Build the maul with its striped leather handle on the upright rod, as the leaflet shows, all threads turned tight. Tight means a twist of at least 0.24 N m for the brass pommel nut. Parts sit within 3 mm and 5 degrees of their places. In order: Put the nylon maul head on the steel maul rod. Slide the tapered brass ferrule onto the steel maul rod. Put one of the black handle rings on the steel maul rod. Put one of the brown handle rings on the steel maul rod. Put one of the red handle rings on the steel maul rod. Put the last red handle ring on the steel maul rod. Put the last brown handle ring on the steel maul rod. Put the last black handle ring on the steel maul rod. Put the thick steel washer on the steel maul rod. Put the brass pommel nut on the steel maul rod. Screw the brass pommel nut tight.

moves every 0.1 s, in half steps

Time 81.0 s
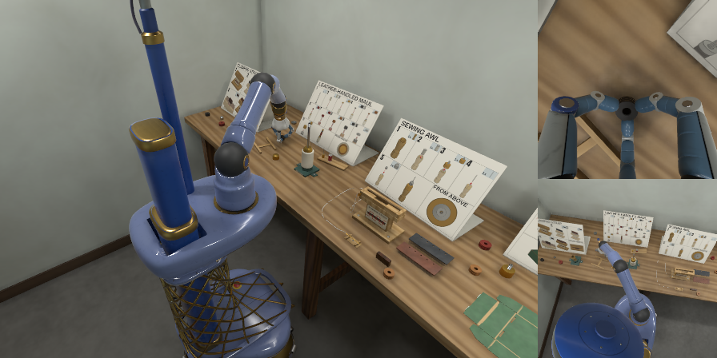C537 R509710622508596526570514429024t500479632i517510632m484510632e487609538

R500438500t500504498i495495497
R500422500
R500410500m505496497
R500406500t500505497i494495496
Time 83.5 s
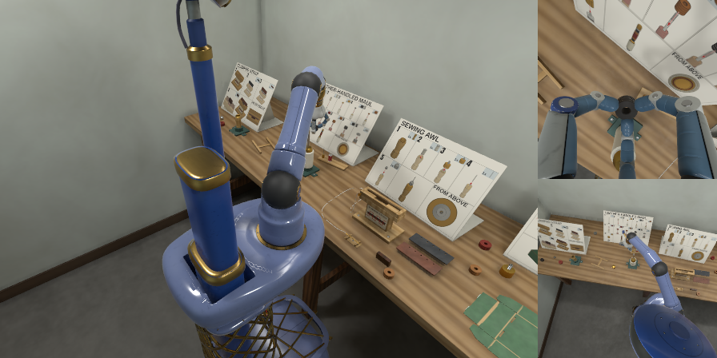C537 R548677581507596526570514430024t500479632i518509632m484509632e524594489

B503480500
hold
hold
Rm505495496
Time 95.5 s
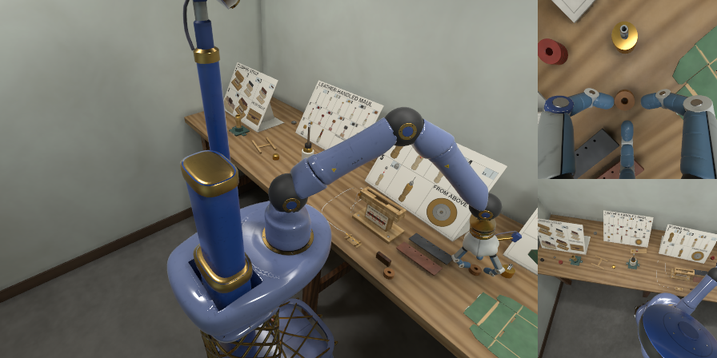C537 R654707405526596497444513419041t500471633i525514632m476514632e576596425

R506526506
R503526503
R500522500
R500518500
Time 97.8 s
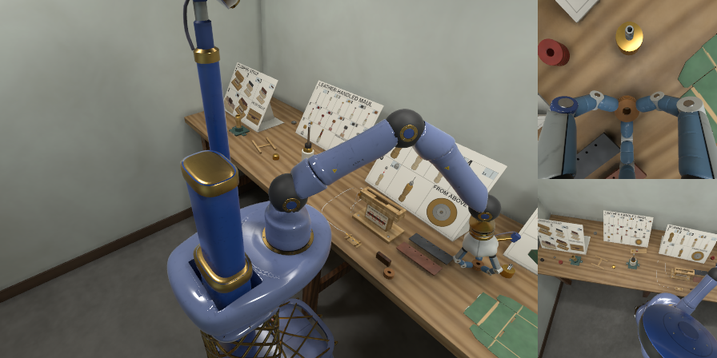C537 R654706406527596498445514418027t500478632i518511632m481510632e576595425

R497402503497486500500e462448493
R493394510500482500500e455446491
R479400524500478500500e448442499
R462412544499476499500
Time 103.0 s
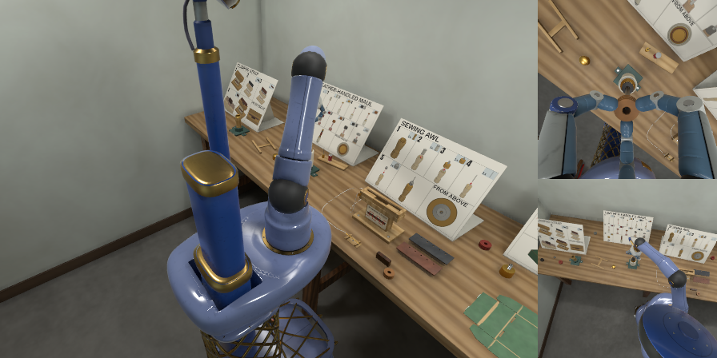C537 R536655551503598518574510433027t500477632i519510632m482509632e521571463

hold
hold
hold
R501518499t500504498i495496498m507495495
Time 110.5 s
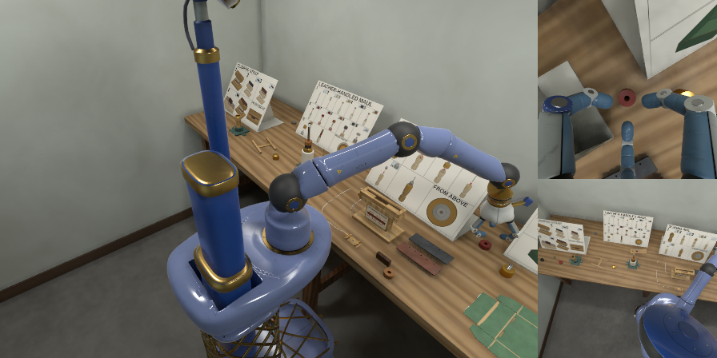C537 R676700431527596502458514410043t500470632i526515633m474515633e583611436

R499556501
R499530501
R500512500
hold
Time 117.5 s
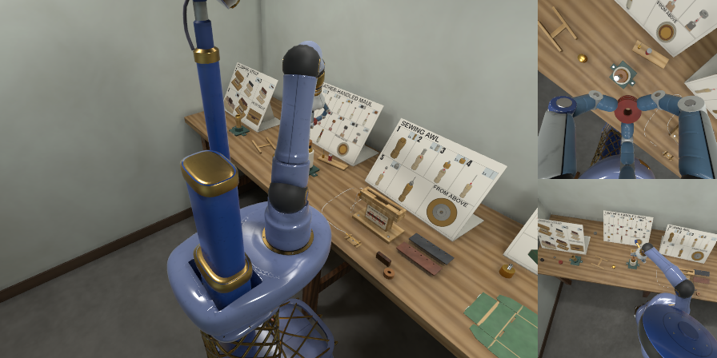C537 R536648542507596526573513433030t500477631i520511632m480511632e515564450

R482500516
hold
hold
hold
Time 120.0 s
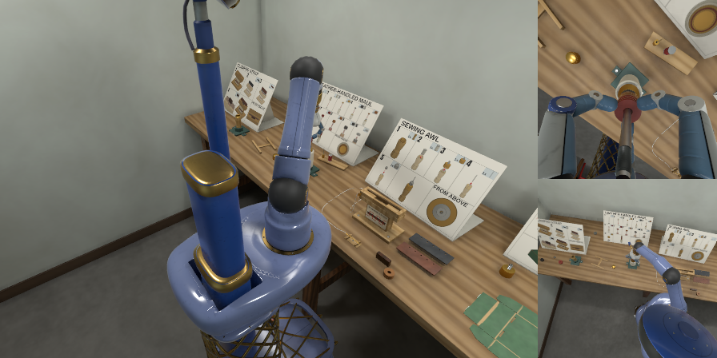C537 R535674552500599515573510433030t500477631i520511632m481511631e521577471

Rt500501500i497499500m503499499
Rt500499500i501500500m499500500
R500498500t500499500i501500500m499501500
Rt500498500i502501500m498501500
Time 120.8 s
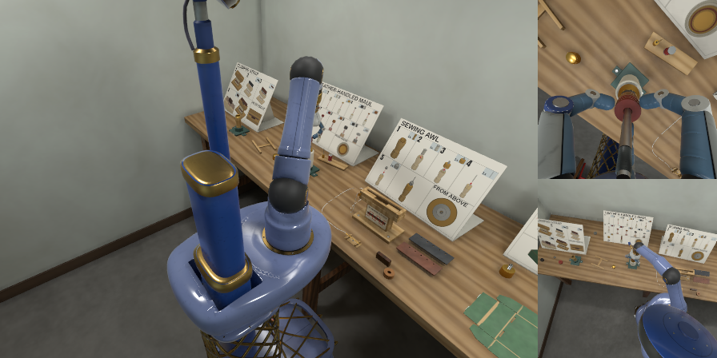C537 R535674552500599515573510433038t500473631i524513633m477514632e521577471

R499480493t500499501i501501500m498501501
R496462482
R492454458
R486454435
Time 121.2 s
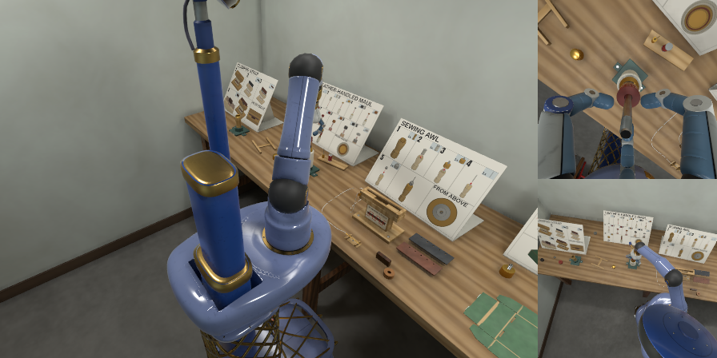C537 R534668547500599515573510433041t500472632i525514633m475515632e519572466

R482458417
R479464408
R482474419
R489480441
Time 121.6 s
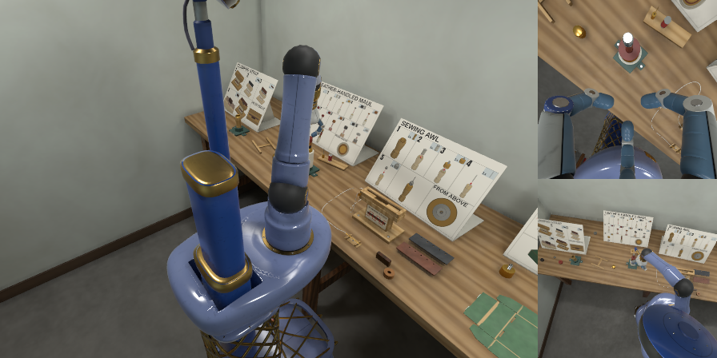C537 R530661530500599516573511433041t500472632i525514633m475515632e514563449

R494490469
hold
R500500500
hold
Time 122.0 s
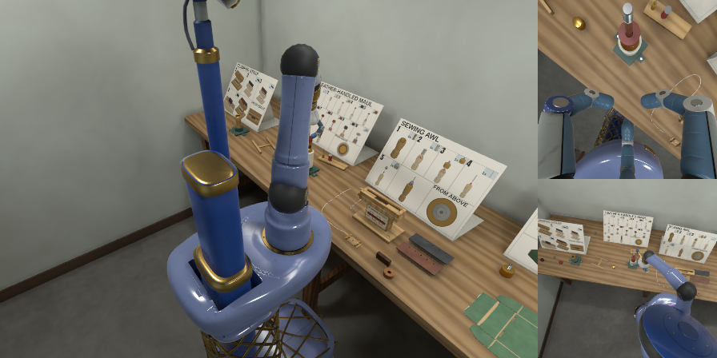C537 R529659526500599515573510433041t500472632i525514633m475515632e513562445

hold
B499504500
B496511500
B493519500
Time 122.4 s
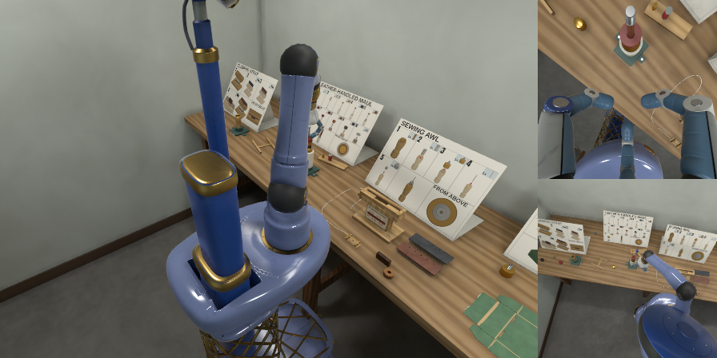C537 R528659527500599515573510433041t500472632i525514633m475515632e512562447

B491526500
B489531499
B488535499
B487538500
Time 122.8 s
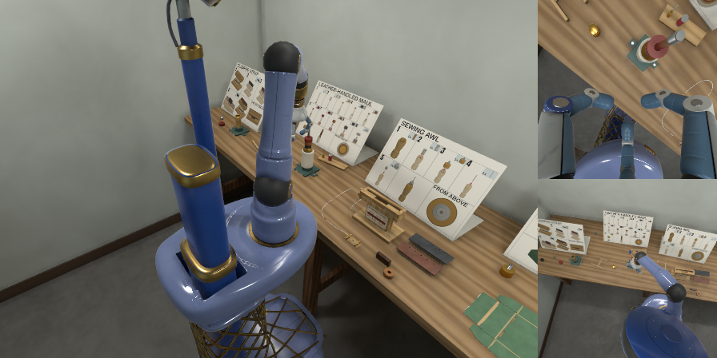C537 R517659535500599515573510433041t500472632i525514633m475515632e501562454

B487539500
B487537499
B489533499
B491528500
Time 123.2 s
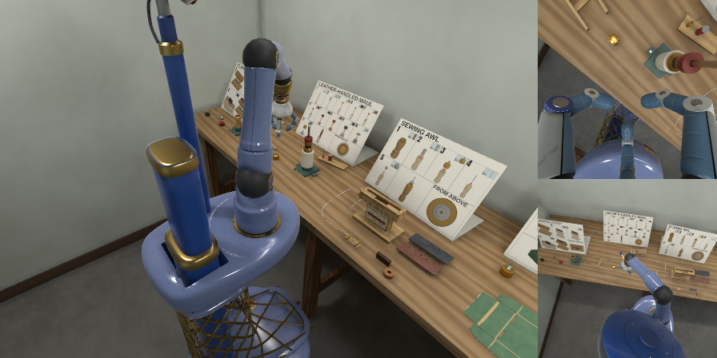C537 R504659544500599515573510432041t500472632i525514633m475515632e488562464

B493521500
B495513500
B498506500
B500505500
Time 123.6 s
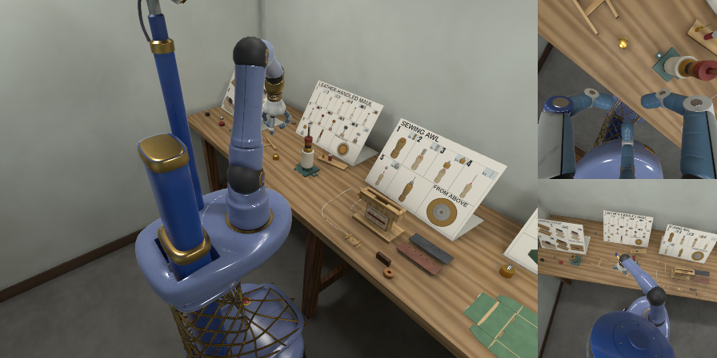C537 R499659548500599515573510433041t500472632i525514633m475515632e483562468

B500509500
B500516500
B500522500
B500527500
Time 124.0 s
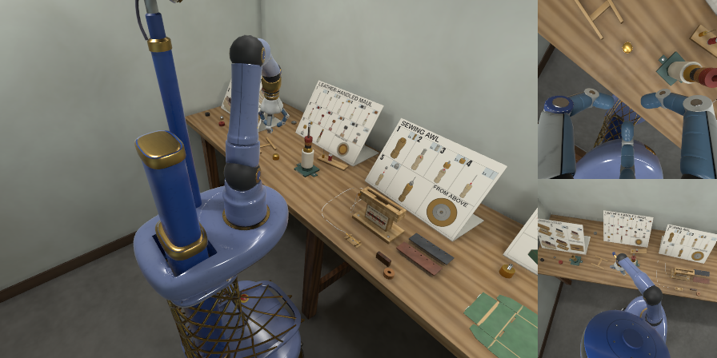C537 R495659553500599515573510433041t500472632i525514633m475515632e479562473

B500532500
B501538500
B501542500
B501546500
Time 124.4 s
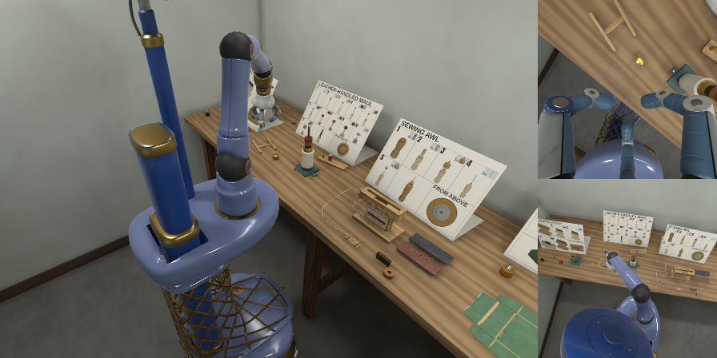C537 R487659566500599515573510433041t500472632i525514633m475515632e470562485

B500548501
B500550501
B500551500
B501552500
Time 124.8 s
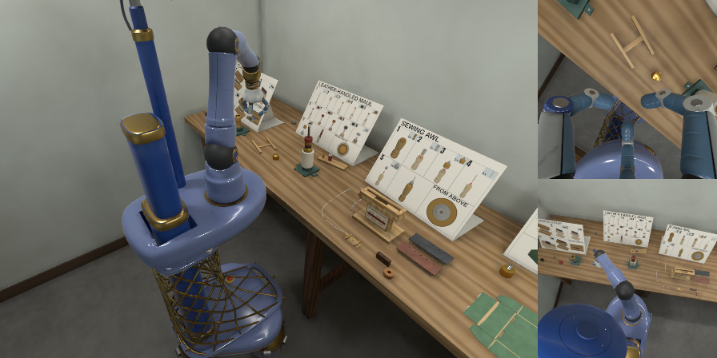C537 R474659583500599515573510433041t500472632i525514633m475515632e458562502

B501552500
B501550500
B500547500
B500544501
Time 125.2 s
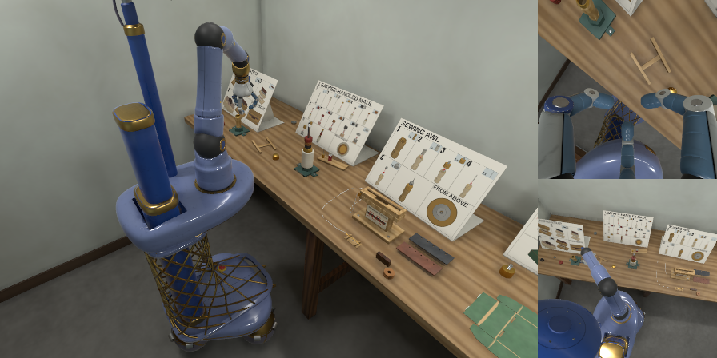C537 R462659600500599515573510433041t500472632i525514633m475515632e446562520

B500541501
B500537500
B500532500
B501526500
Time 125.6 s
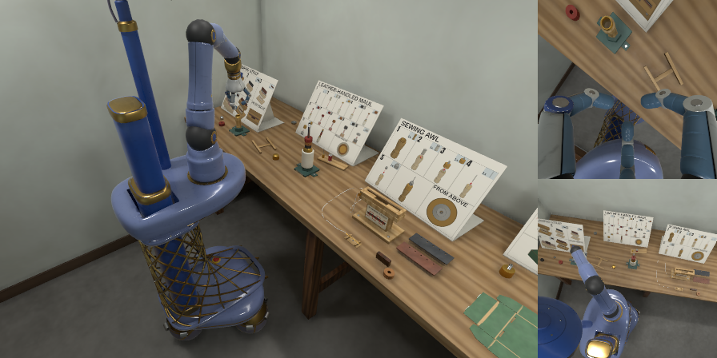C537 R453659613500599515573510433041t500472632i525514633m475515632e437562532

B501520500
B500513500
B500507500
hold
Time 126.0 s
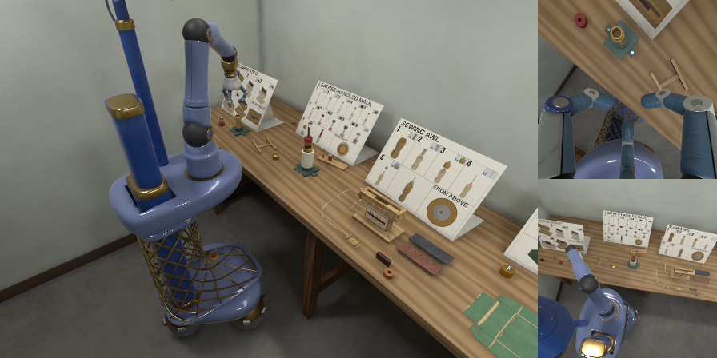C537 R449659618500599515573510433041t500472632i525514633m475515632e434562538

hold
hold
hold
hold
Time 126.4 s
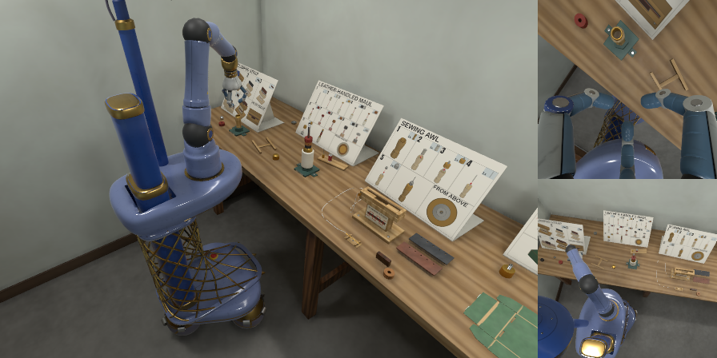C537 R450659618500599515573510433041t500472632i525514633m475515632e434562538

R492506517500498500500t500498500i501501500m499500500
R483512537501496499500
R470522561504494499500t500499500
R462526575506492497500
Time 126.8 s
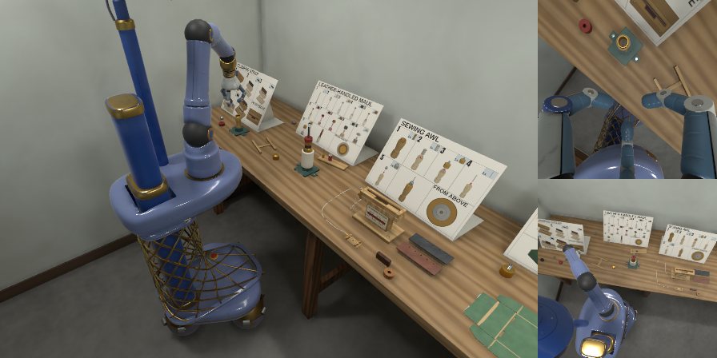C537 R446662625500599516575510435043t500470632i526515633m475515633e434564544

R458530585507488499500
R455532590508488497500
R455532593508486497500
R455532590508486497500
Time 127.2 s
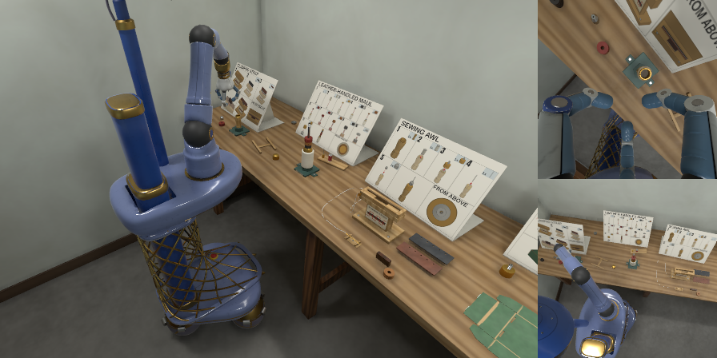C537 R437668644500598520581511442043t500470632i526515633m474515633e433572559

R458538588510486499500
R458546585511486497500
R462558578510488499500
R469570568508492497500
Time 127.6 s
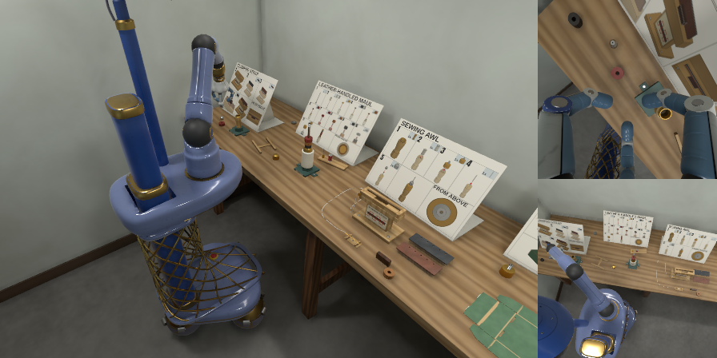C537 R428678662500597525586513451043t500470632i526515633m474515633e431583573

R476582552
R482586538504498499500
R489588523
R494584511
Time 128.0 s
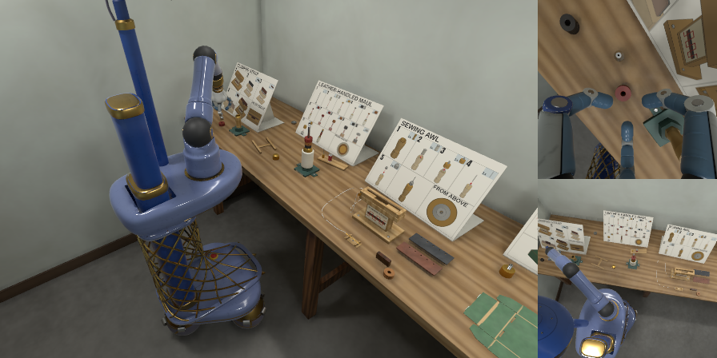C537 R424696670500597526587513453043t500470632i526515633m474515633e428596583

R499566504
R500544500
R501522499501500501500
hold
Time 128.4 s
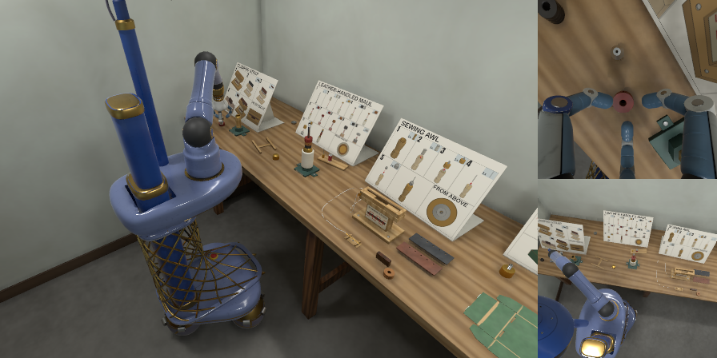C537 R424706671500596527587513453043t500470632i526515633m474515633e428602586

hold
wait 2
R500500500
R499500501
hold
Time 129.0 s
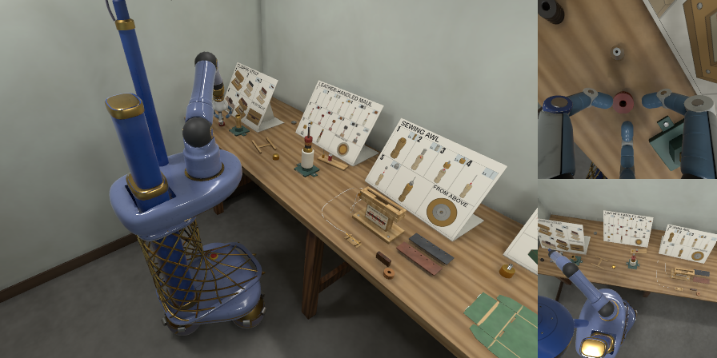C537 R424706671500596527587514453043t500470632i526515633m474515633e428602586

hold
hold
R494510497
R489520497
R492526497
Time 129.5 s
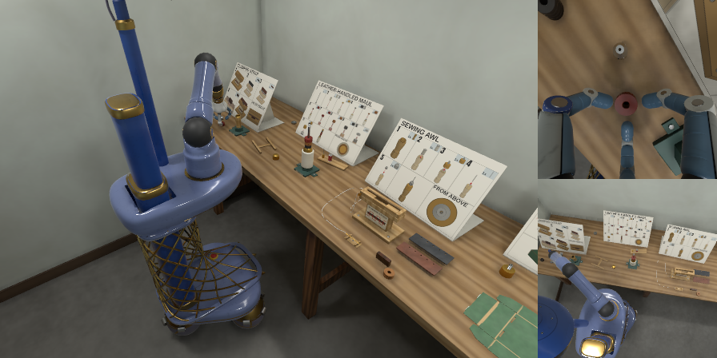C537 R422709671500596527587514453043t500470632i526515633m474515633e427603587

R496526499
R499524499
R500518500
R500510500
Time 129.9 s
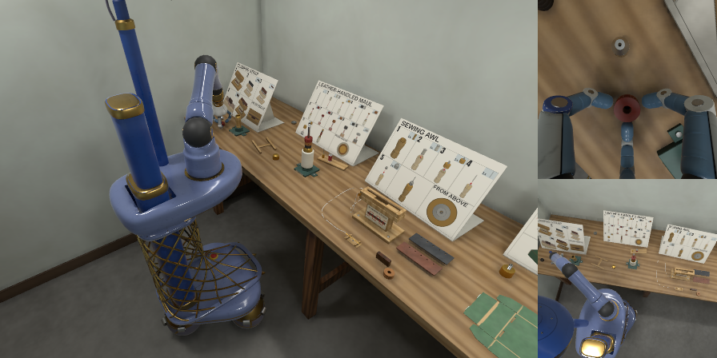C537 R422713671500596527587514453043t500470632i526515633m475514632e427606588

hold
Rm499501501
hold
Rt500504500i497499499m501500501
Rt500506500i495497500m503498501
hold
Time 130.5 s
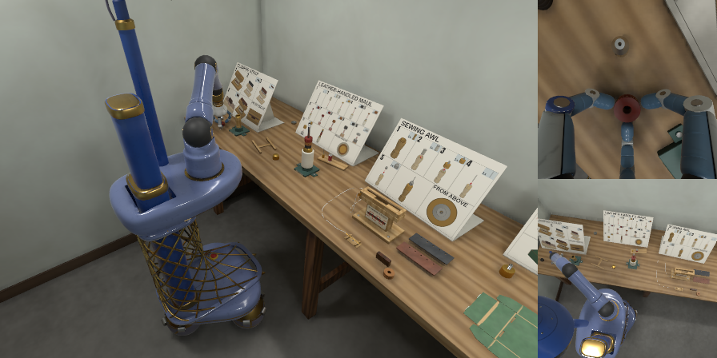C537 R422713671500596527587514453038t500473632i524514632m476514632e427606588

Rt500504500i496497500m503498501
Rt500503500i495497500m503498501
Rt500498500i499500500m504498501
Rt500499500i498499499m501500500
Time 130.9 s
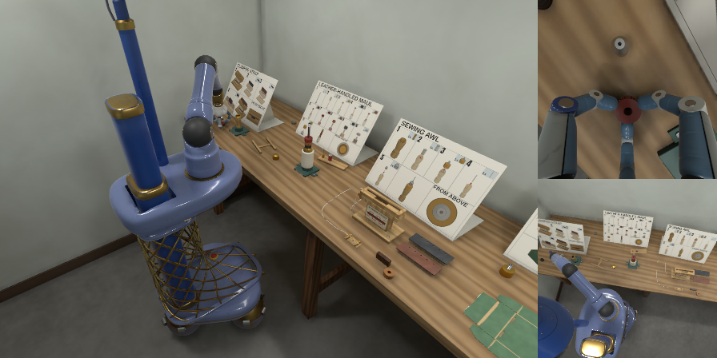C537 R422713671500596527587514453032t500476633i521512634m479512633e427606588

Rt500502498i494497496m505498497
Rt500507496i490495494m507496495
Rt500507496i490494494m509495495
R500498500t500506497
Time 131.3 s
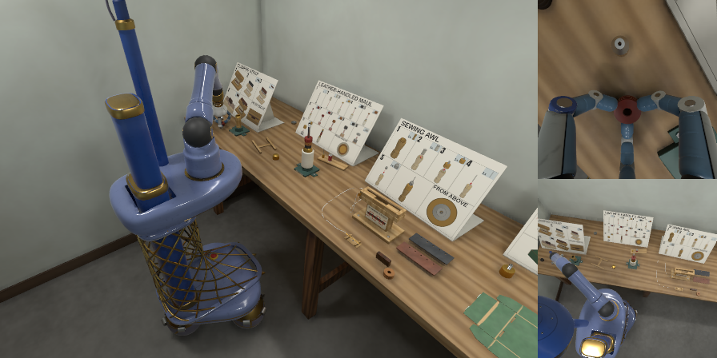C537 R422714671500596527587514453030t500477631i520511632m480511632e427606588

R500484500
R500466500
R500446500t500504498i493495496m507496495
R500430500t500503499i495496497m506497496e508464480
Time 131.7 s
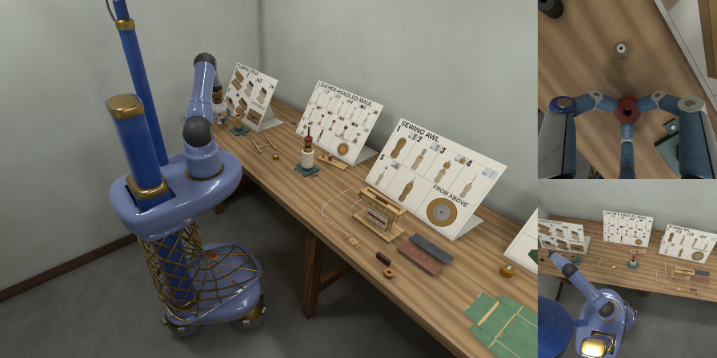C537 R422707671500596527587514453030t500477631i520511632m480511632e427602586

R500414500
R501406501i494496497
R499406501t500505498i493496497m507496496
R500412500i492495496m508495495
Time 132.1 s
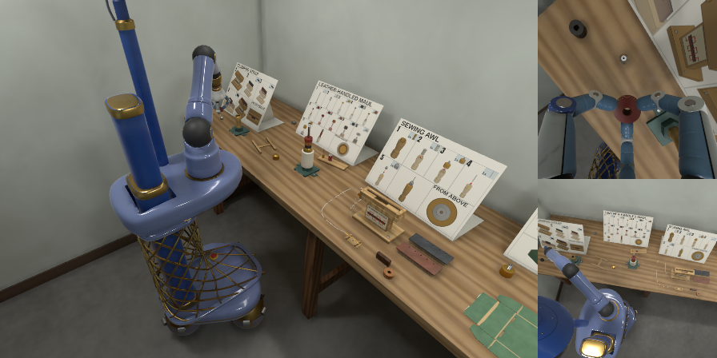C537 R422689671500596528587514453030t500476632i520511632m480511632e428593581

R500430500t500506497
R500450500m508495494
R501474501t500505498i493496497m507496496
R501490501t500503499i495496498m505497497
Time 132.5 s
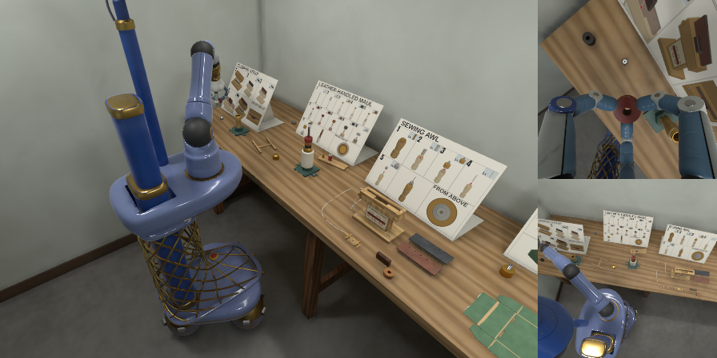C537 R422677671500596527587514453030t500476632i520511632m480511632e428589578

hold
Rm506497496
Rt500504498
B499493500
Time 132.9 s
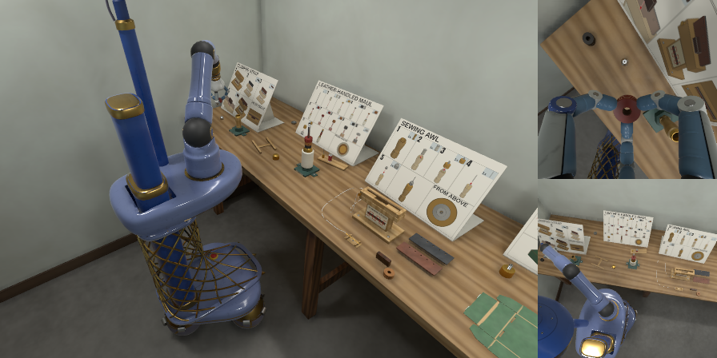C537 R422677671500596527587514453030t500476632i520511632m480511632e428589578

B498480499
B498466499
B497456498
B496450498
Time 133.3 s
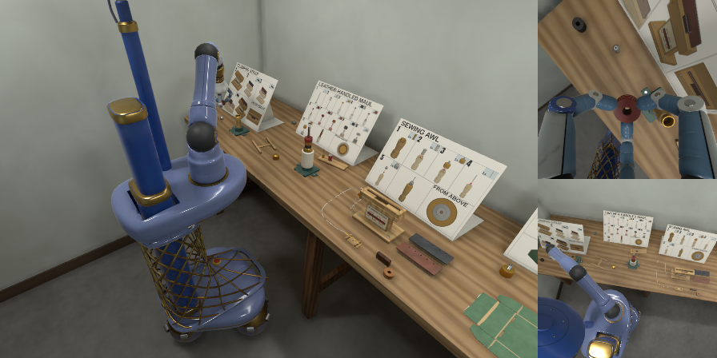C537 R429678660500596527587514452030t500476632i520511632m481511631e435589567

B496448498
B496450499
R500500500 B497457499
B498468499
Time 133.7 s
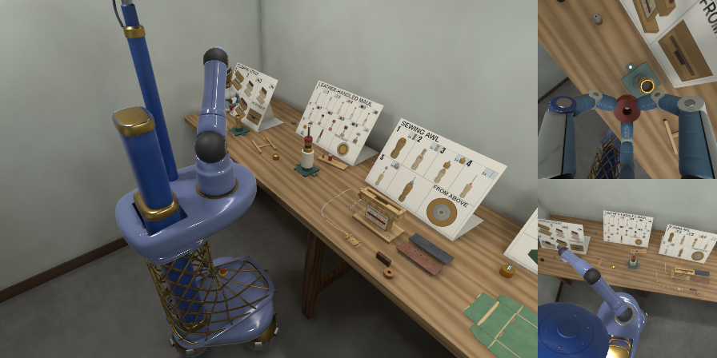C537 R441677642500596527587514452030t500476632i520511632m481511631e445589550

B499483499
Rm504496497
hold
hold
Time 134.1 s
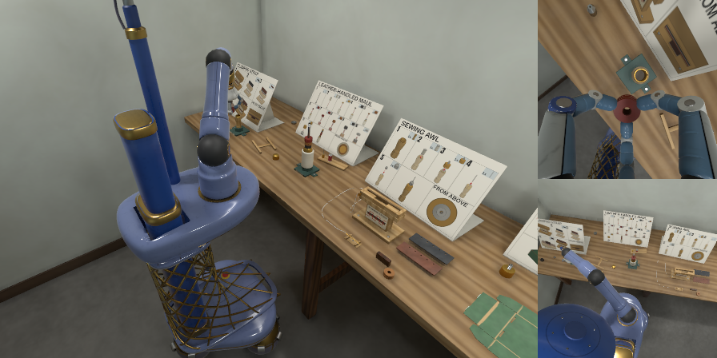C537 R443678639500596527587514452030t500476632i520511632m480510631e448589546

hold
hold
R503498497
R514492483500504500500
